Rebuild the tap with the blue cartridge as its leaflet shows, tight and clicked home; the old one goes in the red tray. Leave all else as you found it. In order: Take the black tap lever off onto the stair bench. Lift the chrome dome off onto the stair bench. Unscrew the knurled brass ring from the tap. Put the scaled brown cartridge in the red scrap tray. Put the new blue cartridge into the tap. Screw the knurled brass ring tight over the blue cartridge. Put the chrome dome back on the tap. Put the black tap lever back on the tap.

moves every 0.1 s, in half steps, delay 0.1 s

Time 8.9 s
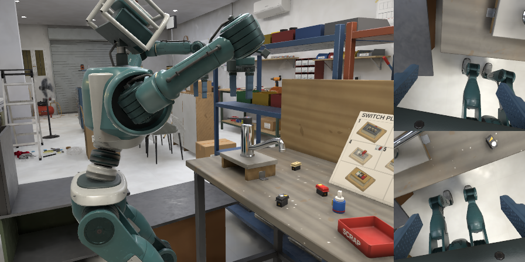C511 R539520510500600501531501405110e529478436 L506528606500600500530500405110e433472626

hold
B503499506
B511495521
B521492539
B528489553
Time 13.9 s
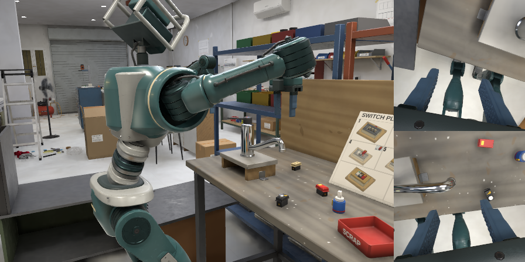C511 R578537515500600500550500413058e562491441 L516543591499600500550501413058e460520633

L593460456e586458453
L594462454e577440448
L596466455e565426444
L596470455e557420439
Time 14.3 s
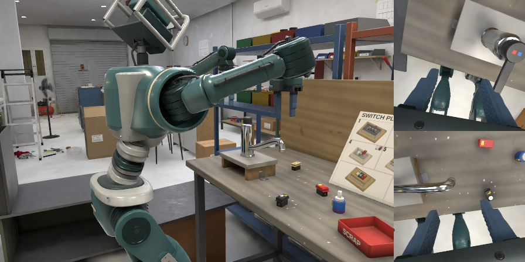C511 R578537515500600500550500413058e562491441 L536535581499600501550501413058e479510623

L591476456e547424435
L581482460e544440433
L561490468e535470446
L540496479
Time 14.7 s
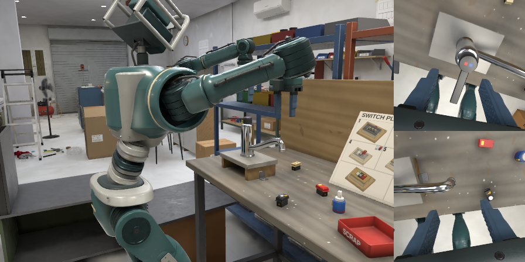C511 R578537515500600500550500413058e562491441 L554530572499600501550501413058e490495609

L520500491
hold
hold
L500500500
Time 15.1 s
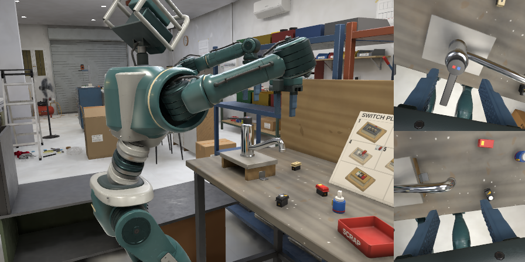C511 R578537515500600500550500413058e562491441 L558530570499600500550501413058e494494604

L500502500
L496516499500504500500
L489536498500510500500
L487562498498514499500
L487580498500514500500
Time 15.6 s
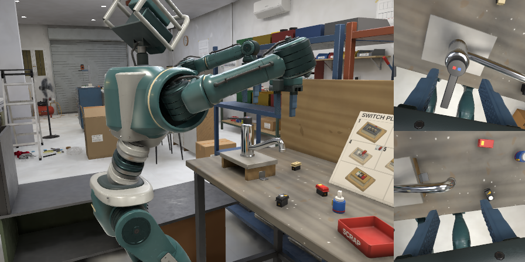C511 R578537515500600500550500413058e562491441 L557533570500600500547500412058e493496606

L491578499500508500500
L497562498
L500542500e498514506
L500526500
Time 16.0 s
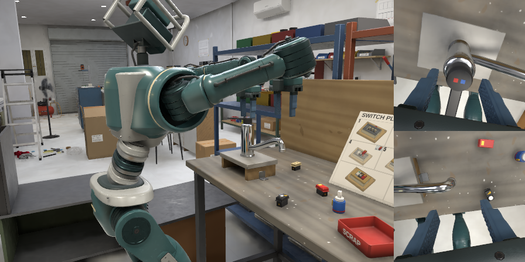C511 R578537515500600500550500413058e562491441 L555548570500600500541500409058e492504610

L500512500
hold
hold
L500500500
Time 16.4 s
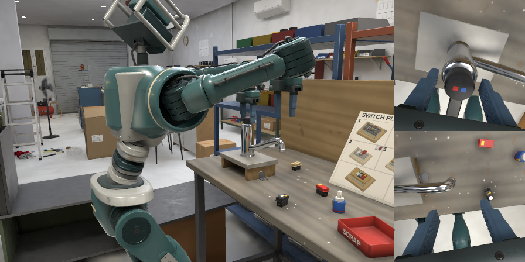C511 R578537515500600500550500413058e562491441 L555552570500600500541500409058e492505611

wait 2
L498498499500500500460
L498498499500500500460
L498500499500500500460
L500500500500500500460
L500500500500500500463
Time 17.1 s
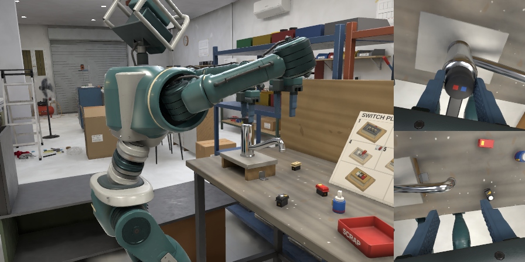C511 R578537515500600500550500413058e562491441 L555552569500600500541500409037e492505611

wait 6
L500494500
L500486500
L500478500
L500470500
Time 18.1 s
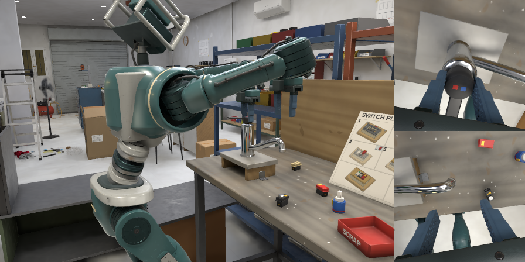C511 R578537515500600500550500413058e562491441 L555550569500600500541500409036e492505611

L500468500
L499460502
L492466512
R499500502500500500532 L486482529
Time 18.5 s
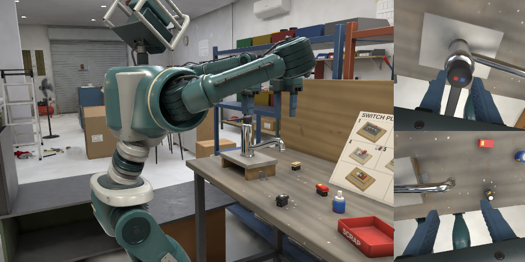C511 R578537515500600500550500413058e562491441 L554543570500600500541500409031e492501610

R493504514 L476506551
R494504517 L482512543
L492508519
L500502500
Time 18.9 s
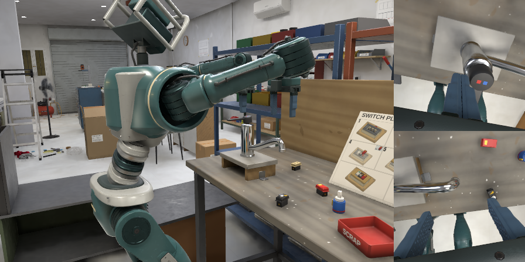C511 R577537517500600500550500413081e562491443 L551543578500600500541500409000e487502615

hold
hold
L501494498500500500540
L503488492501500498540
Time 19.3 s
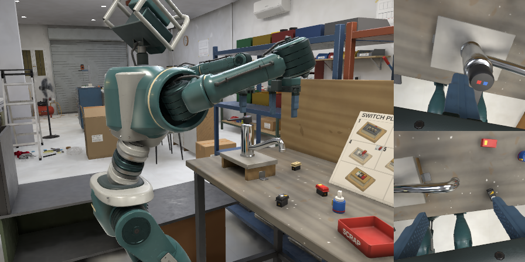C511 R577537517500600500550500413090e562491443 L551543578500600500541500409000e487502615

L510492480507500490540
L515502469511500483540
L516510465510500485540
L514518471508500488534
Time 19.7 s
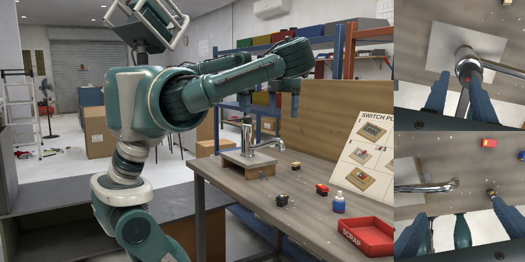C511 R577537517500600500550500413090e562491443 L553542573508600505541501409033e488501614

L508530484
L503536495
L500532500
L500524500
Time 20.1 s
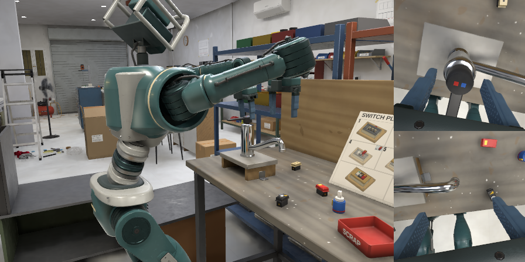C511 R577537517500600500550500413090e562491443 L555549570512599507541502409062e490503613

L500512500
hold
hold
L500500500501500498460
L498500499501500498460
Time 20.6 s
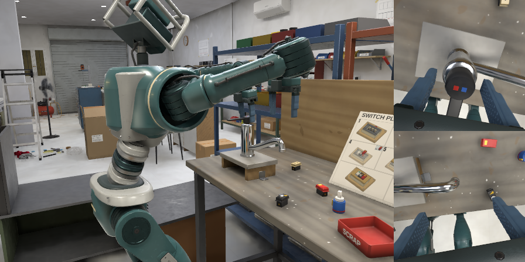C511 R577537517500600500550500413090e562491443 L555551570512599507541502409062e490505613

L498500499500500500460
L500500500500500500460
L502500501500500500460
L500500500500500500490
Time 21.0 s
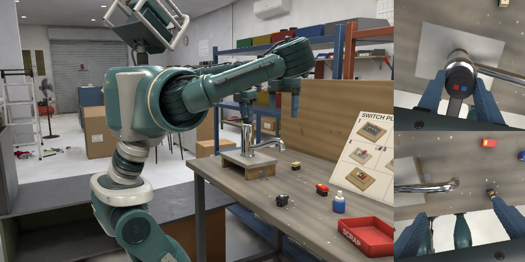C511 R577537517500600500550500413090e562491443 L554551569512599507541502409037e490505613

L500496500500500500490
L500492500500500500490
L498486499
L498482499
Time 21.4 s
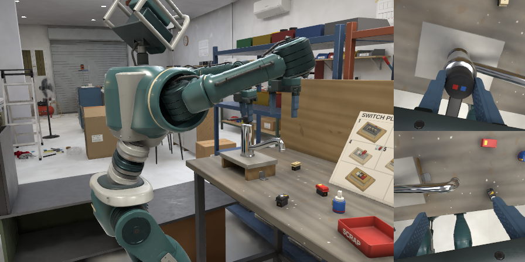C511 R577537517500600500550500413090e562491443 L554550569512599507541502409036e490504613

L498482499
L500478500
L500470500
L498466503e493478500
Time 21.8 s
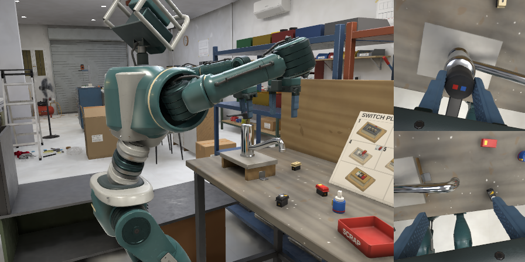C511 R577537517500600500550500413090e562491443 L554546569512599508541502409036e490503613

L489476521499500502500
R498500503 L480492542
R492504519 L471520567498500503500
R485508538500502500500 L463542586497500505500
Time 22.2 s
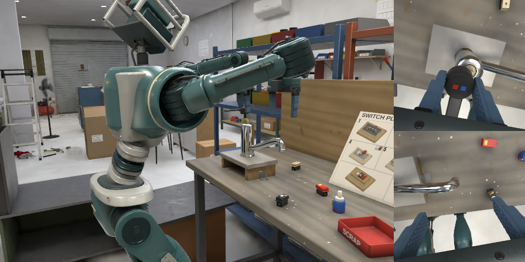C511 R577537517500600500550500413090e562491443 L551542575512599507541502409036e487500615

R473512566500504500500 L459560595496500507500
R462514592500506500500 L459570593496500507500e437536549
R453516608500506500500 L461580585497500505500
R449516615500506500500e494490611 L463586579498500506500
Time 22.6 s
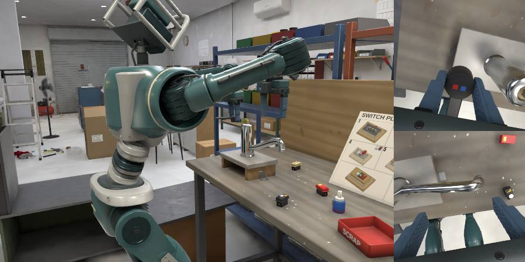C511 R570540533500600500547500412090e564490455 L543555595507600504541500409036e474508626

R450516618500506500500e485494614 L467594572498500506500
R451520616501506498500e478500614 L471600567497500505500
R454528611503506499500 L476608556497500505500
R458534597502506501500 L479612543497500505500
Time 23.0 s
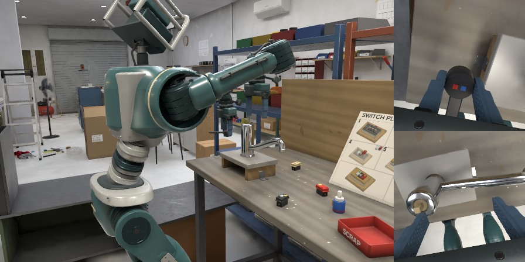C511 R560544558500600499543499410090e561489480 L536576610503600502541500409036e464517632

R472544565 L486608529498500503500e493540500
R487552535 L491598518498500503500
R497554512501500498500 L497576508
R499550502 L501556503
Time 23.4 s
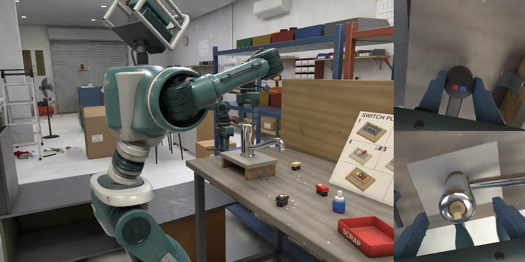C511 R555554570499600500541500409090e558494494 L533598615500600499541499409036e462526632

R498538499 L500536500
R501526498 L499522497
R501512498 L500510500
hold
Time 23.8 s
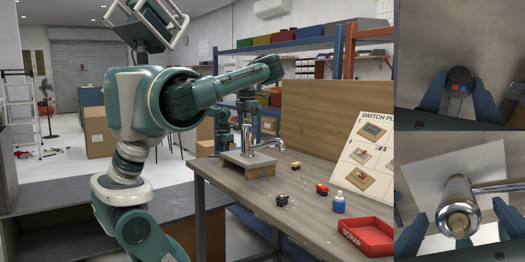C511 R554561570500600500541500409090e559498495 L534605615500600500541500409036e463530631

hold
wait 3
R502500504
hold
hold
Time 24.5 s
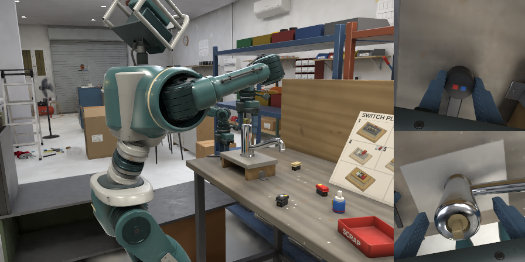C511 R555561570500600500541500409090e559498495 L534605615500600500541500409036e463530631

hold
R503496502 L500504500500500500522
R505492503500500500460 L500502500
R503492502500500500460
R500496500500500500460
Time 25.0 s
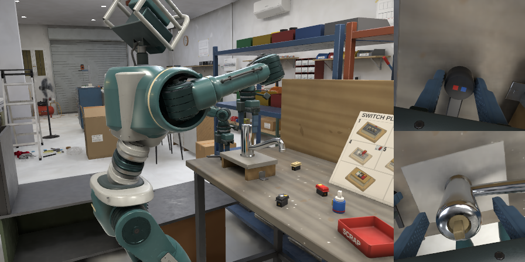C511 R555560570500600500541500409090e558498495 L534605615500600500541500409047e463530631

R500498500500500500460
R500500500500500500460
R500500500500500500460
R500500500500500500460
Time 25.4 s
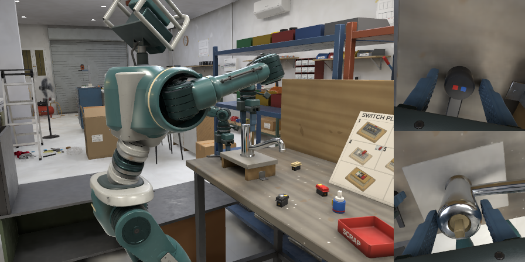C511 R555560570500600500541500409055e558498495 L534605615500600500541500409058e463530631

R500500500500500500490
R500500500500500500490 L500498500
R500500500500500500490 L500490500
L500480500500500500508
L500468500
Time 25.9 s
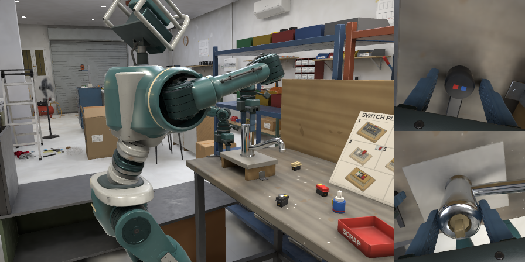C511 R555560570500600500541500409054e558498496 L534604615500600500541500409058e462530632

L500456500500504500500
R500494500 L501446498500518500500
R500486500 L501442496500538500500e499468504
R500476500 L504432491500566500500
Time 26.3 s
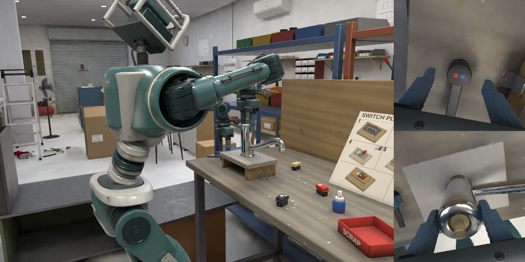C511 R555560570500600500541500409054e558498496 L534596615500600500536500407066e461527633

R500470500 L506422487500590500500
R500458500 L510420480500604500500
R500446500 L512422474500610500500
R501444498e496484499 L515424467502612501500e523464491
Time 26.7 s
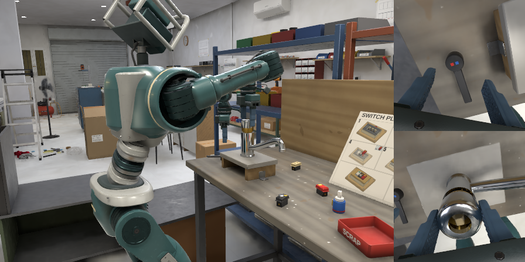C511 R555553570500600500541500409054e558495495 L535580612501600500477500403066e462520633

R501452491e494472491 L515426462502610501500e527462489
R500472467 L518430457500610500500e531466485
R500492438 L521434454500610500500e536472481
R500518412 L524438449500610500500e539472477
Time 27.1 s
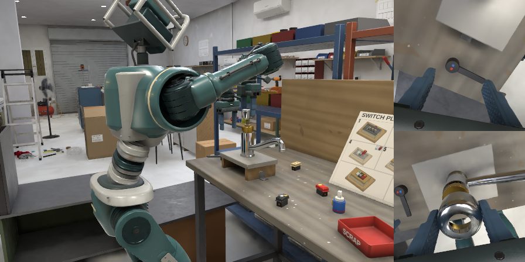C511 R555543568500600500541500409054e557489492 L538564605500600500413500450066e467512631

R501538393 L527442444500610500500
R499552387 L528448439500610500500
R498562389 L529452438500610500500
R498572396499498502500e515526404 L531460434500610500500e548480462
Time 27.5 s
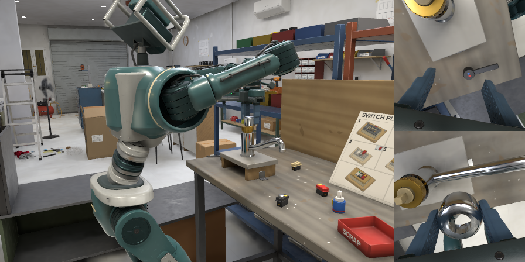C511 R555550547500600500541500409054e564491472 L544552593500600500404500528066e476507625

R498578401 L532468433501610498500e548482460
R498584408 L530480431501610498500e546490458
R498592415 L530494436498610499500e542498461
R498600427 L524510449498604499500e535510468
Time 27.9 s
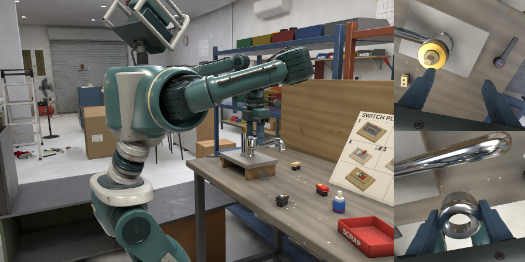C511 R555566526500600500542500409054e566497452 L550545579500600501454500589066e487504616

R499604440500498500500 L518524462500592500500e525512476
R498606456 L511538476500564500500
R499600473 L508546488500536500500
R499580487 L502552497498516499500
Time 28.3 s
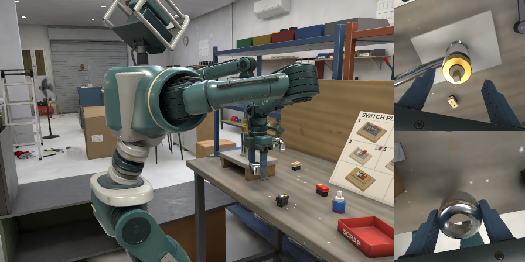C511 R555589512500600500543500409054e566508442 L554549570500600500517500599066e492506611

R499558497 L501548498
R500538500 L499538502
R500524500 L500524500
R500512500 L500512500
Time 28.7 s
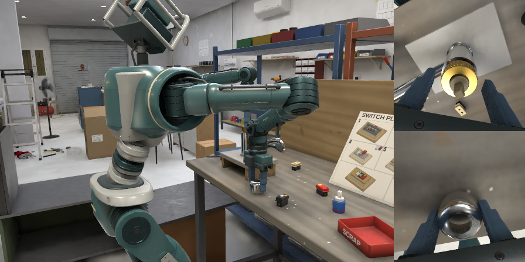C511 R555602511500600500543500410054e567515444 L554559569500600499524501597066e492512612

L500504500
hold
hold
R500502500502500501522 L500500500502500501460
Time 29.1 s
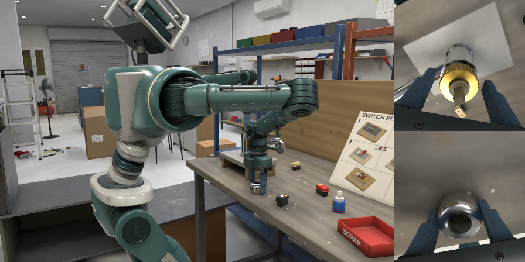C511 R555603511500600500542499409054e567516444 L554560569500600499524500597066e492513612

L500500500502500501460
L500500500500500500460
R500496500 L500500500500500500460
R500490500 L500500500500500500490
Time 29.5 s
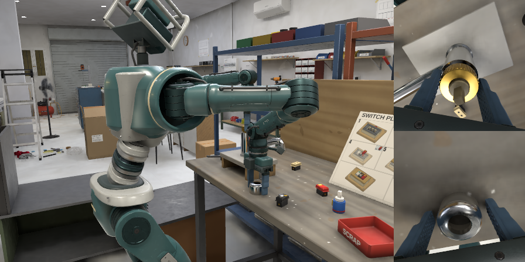C511 R555604511500600500542500409076e567516444 L554561569500600500524500597049e493513612

R500482500 L500500500500498500490
R500470500 L500500500500488500490
R502456501500500500460 L500500500500470500500
R502438501500500500460 L500500500500434500500
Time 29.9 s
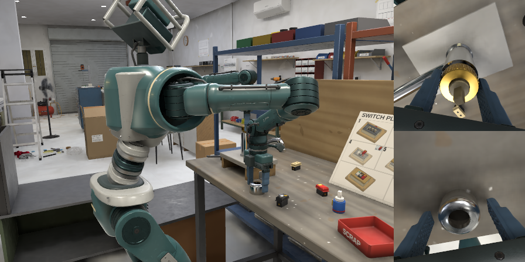C511 R555600510500600500542500409076e567514443 L554561569500600500520500598049e493513612

R503422499498500499460e493458486 L500500500500400500500e499494502
R509402501498502499466e490450486 L500500500500382500500
R515388503e487448484 L499500502500378500500
R524382504e485452483 L499500502500378500500
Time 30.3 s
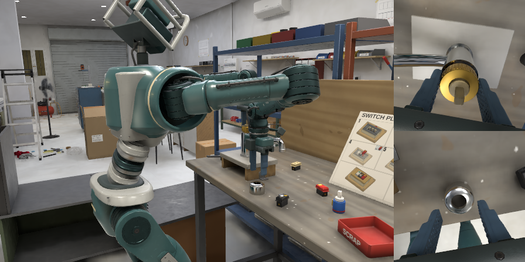C511 R556584511501600500542500409046e565506440 L554560569500600500458500591049e493512612

R536384507e486456488 L499500502500378500500
R550390511e489462498 L499500502500378500500
R561398513e493466507 L499500502500378500500
R561404513497502501500e496470517 L499500502500378500500
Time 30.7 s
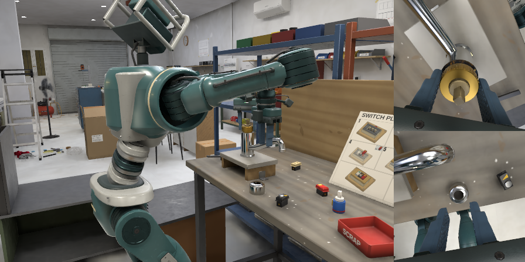C511 R563559512500600501542500409030e562497437 L554560569500600500403500524049e492511612

R554414512e495468518 L499500502500378500500
R539432509 L499500502499378502500
R524454504 L499500502499378502500
R511478502 L497500501499378502500e500496500
